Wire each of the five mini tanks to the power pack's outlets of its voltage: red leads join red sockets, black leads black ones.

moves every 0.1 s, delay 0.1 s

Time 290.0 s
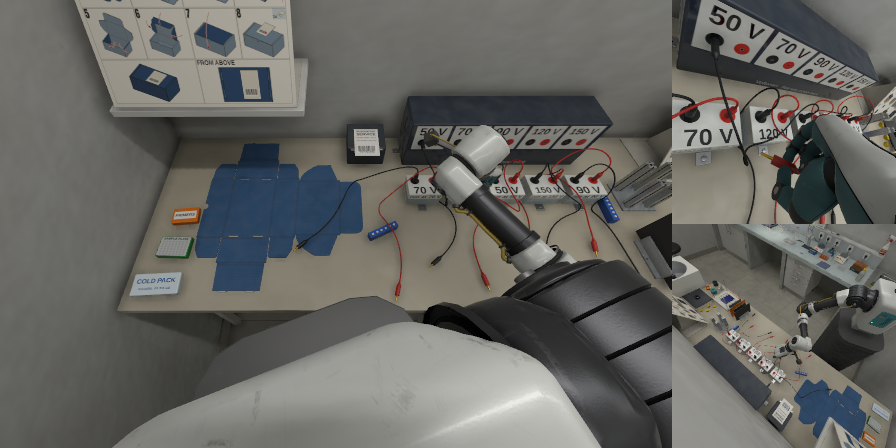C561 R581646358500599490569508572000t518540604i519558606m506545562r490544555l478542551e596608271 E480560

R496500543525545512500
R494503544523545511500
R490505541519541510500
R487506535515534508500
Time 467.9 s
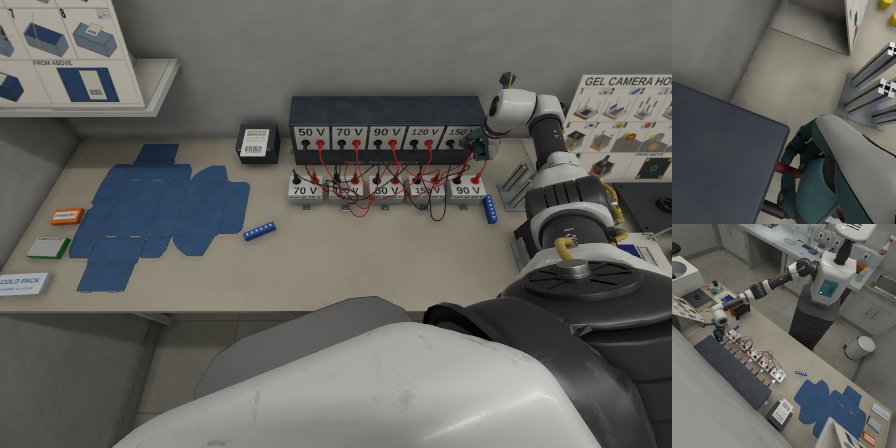C561 R596656404451579538585553499001t511536605i518559609m506545563r490543556l478542551e589592306 E480560

R511470479t505493501i499505498m500498507l500499503
R509469472t506498501i500502499m500498507r500498507l501498505
R505477476i500499500m500500506r500500504l500500503
Ri500499500m500501504r500500504l500500503
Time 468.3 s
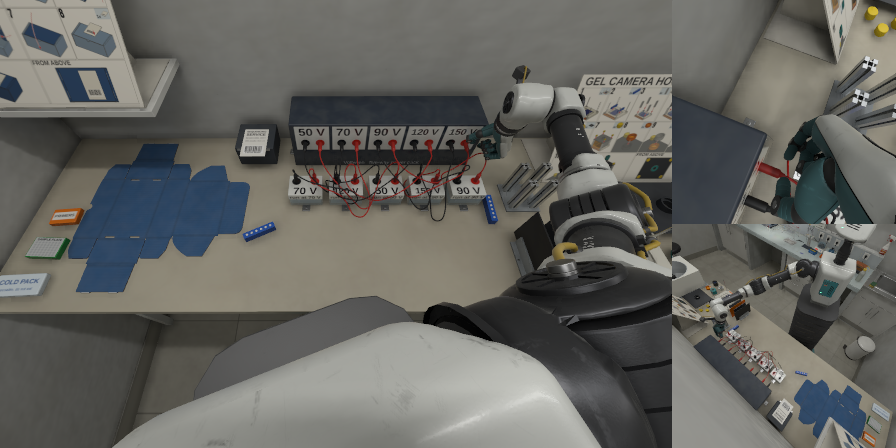C561 R600648397451579538585553499010t515529606i517565608m506543570r490541560l478540554e597589299 E480560

Rt501501500m500501503l500500503
Rr500500502l500500502
hold
Rr500499501l501499501
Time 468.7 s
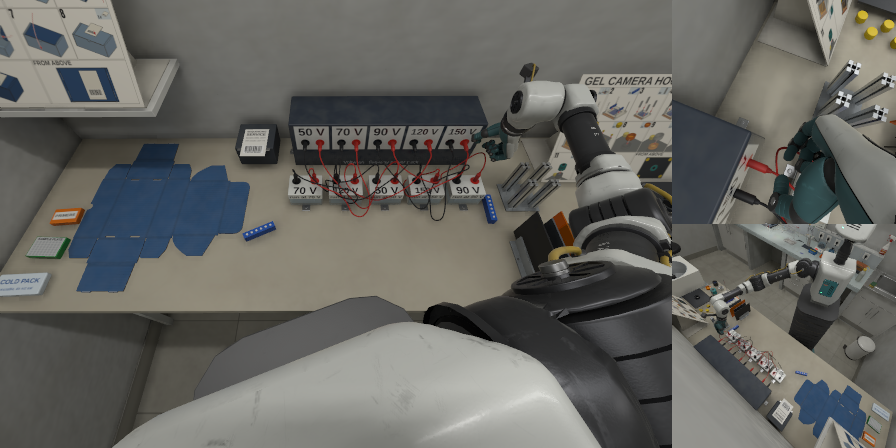C561 R600645395451579538585553500008t517530606i518564608m506543574r490541564l478540558e600588297 E480560

R499497497500498498500t500493500i500506500r500499501l501499501
R501491489499492492500t498482505i498517504
R504485479497483484500t498480512i498524516
R508484466491474477500t498482515i498517515
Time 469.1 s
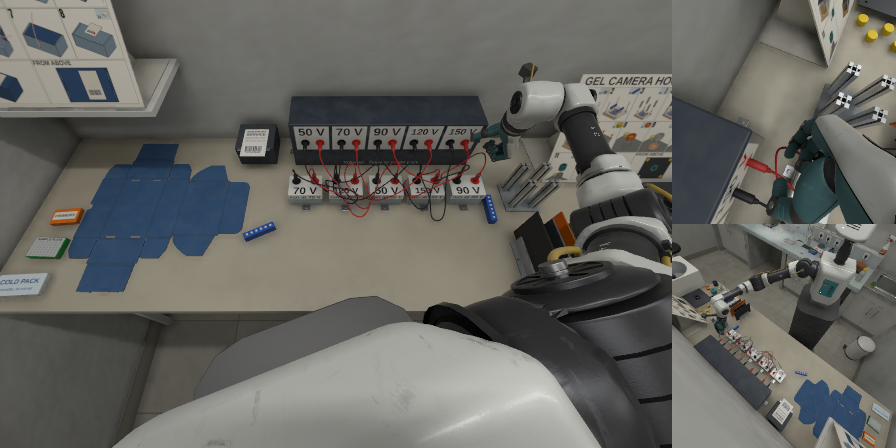C561 R601644393454582534588548504026t516519610i516576612m506543574r490540566l479539559e603585294 E480560

R512488456484468472500i499508508
R516493449478465470500
R520496447474465471500t500498501
R523496445470467472500
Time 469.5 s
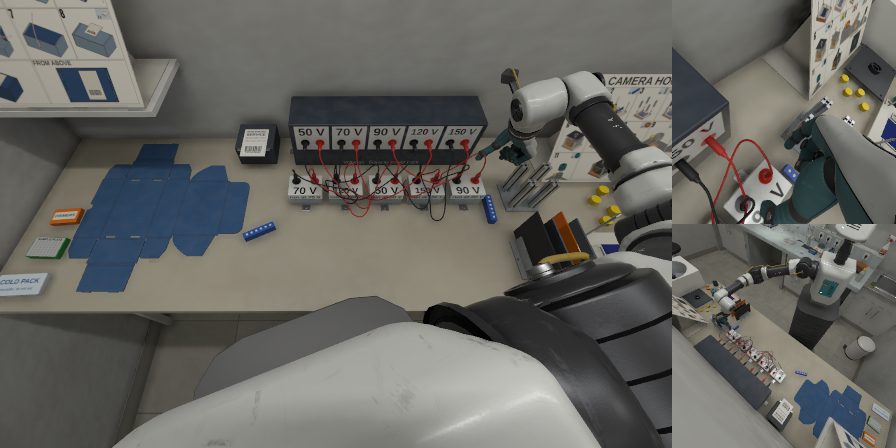C561 R605641378474596506592523530046t515505623i515589624m506543574r490540566l479539559e609578289 E480560

R524495445467469473500
R526493446464471474500
R527491446462473475500
R528488448461476478500
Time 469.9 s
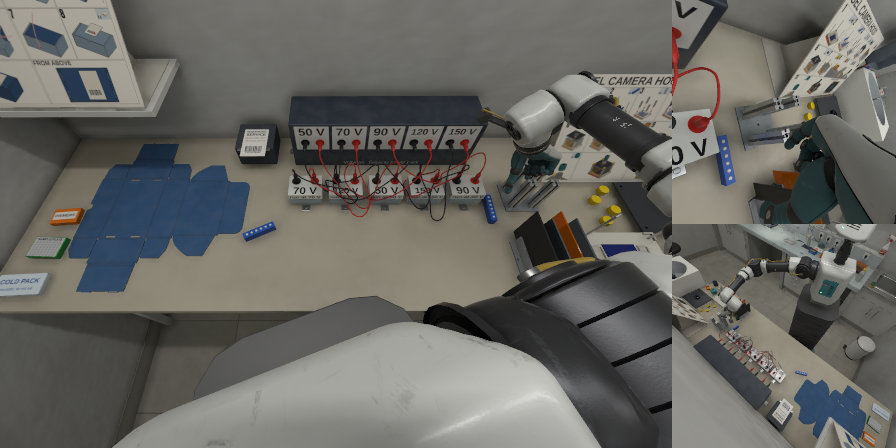C561 R618639354520589459576512563047t515504623i515589624m506543574r490540566l479539559e615567285 E480560

R526487452462480481500
R521488461468486485500
R515490472476491489500
R508493485487495494500
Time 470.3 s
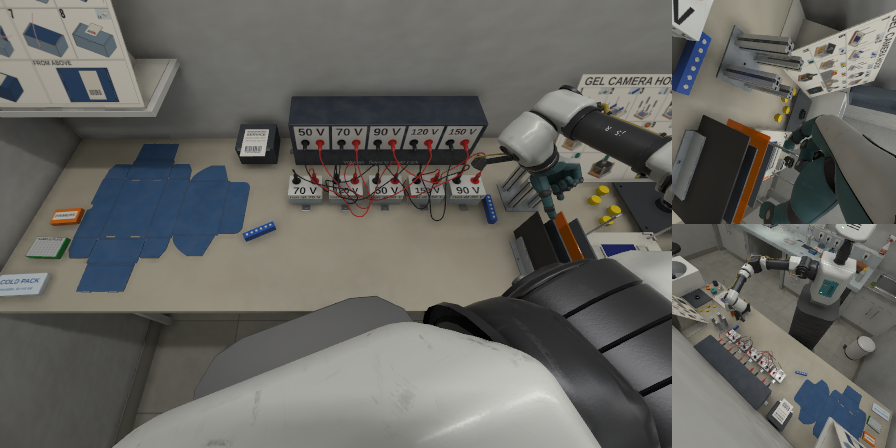C561 R628634336551556434564526572047t515504623i515589624m506543574r490540566l479539559e616564285 E480560

hold
hold
hold
hold
hold
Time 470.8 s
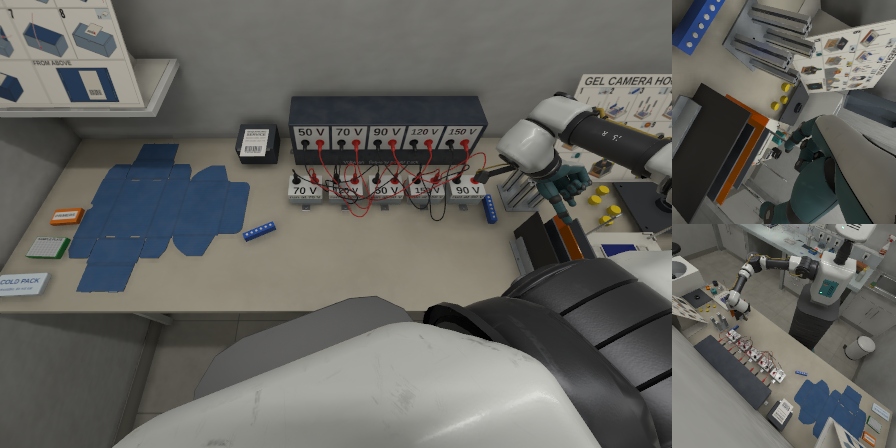C561 R630633334555549432563530572047t515504623i515589624m506543574r490540566l479539559e616563285 E480560

hold
hold
R498499500
hold
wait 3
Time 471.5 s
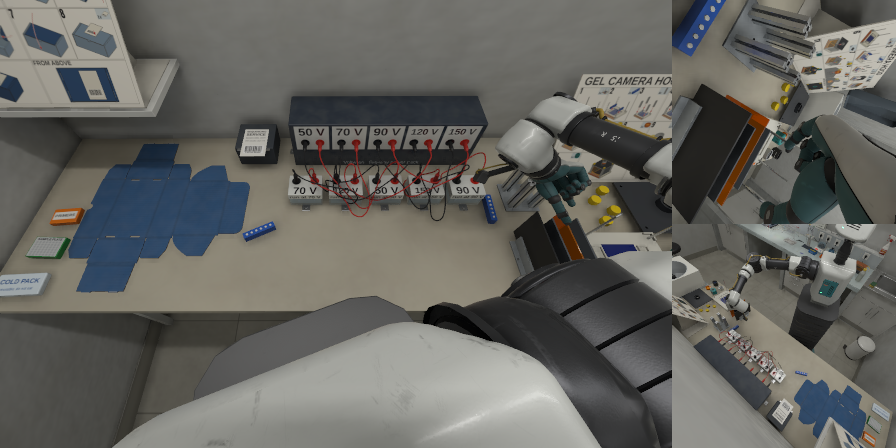C561 R630633334555549432563530572047t515504623i515589624m506543574r490540566l479539559e616564285 E480560

hold
hold
hold
hold
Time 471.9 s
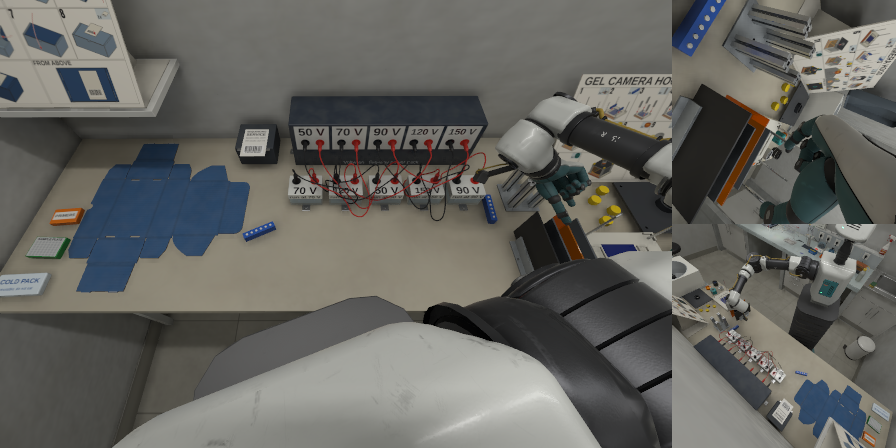C561 R630633334555549432563530572047t515504623i515589624m506543574r490540566l479539559e616564285 E480560

hold
hold
hold
hold
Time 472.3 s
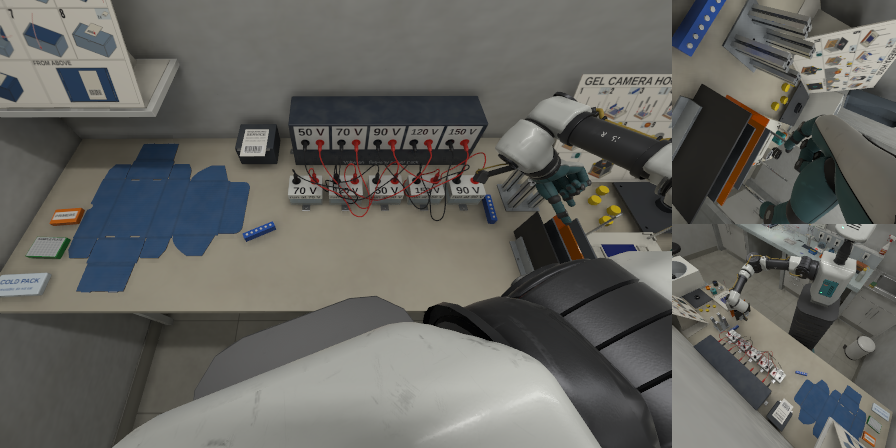C561 R630633334555549432563530572047t515504623i515589624m506543574r490540566l479539559e616564285 E480560

done
